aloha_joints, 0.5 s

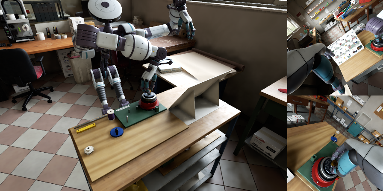R joints 141 7 -110 99 95 -105 159, 660 70 152, 1 0 -100, 28 -96 0, 21, tips 21 34 153, 36 76 156, 9 75 155. L joints 124 95 -49 123 96 -95 30, 477 483 424, 0 0 -100, -100 0 0, 119, tips 21 14 152, 30 -130 154, 6 -130 154. Torso joints 399. Base. Camera 1467 -424 746, -72 41 -56, 49 87 0
[2.159, 1.653, -0.861, 2.148, 1.680, -1.655, 0.517, 1.00, 0.021, 0.014, 0.152, 0.030, -0.130, 0.154, 0.006, -0.130, 0.154, 2.463, 0.128, -1.928, 1.729, 1.657, -1.831, 2.774, 0.17, 0.021, 0.034, 0.153, 0.036, 0.076, 0.156, 0.009, 0.075, 0.155, 0.399, 0.000, 0.000, 0.000]

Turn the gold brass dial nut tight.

[2.159, 1.653, -0.861, 2.148, 1.680, -1.655, 0.517, 1.00, 0.021, 0.014, 0.152, 0.030, -0.130, 0.154, 0.006, -0.130, 0.154, 2.464, 0.127, -1.927, 1.730, 1.658, -1.832, 2.774, 0.29, 0.021, 0.031, 0.153, 0.034, 0.086, 0.155, 0.009, 0.085, 0.154, 0.399, 0.000, 0.000, 0.000]
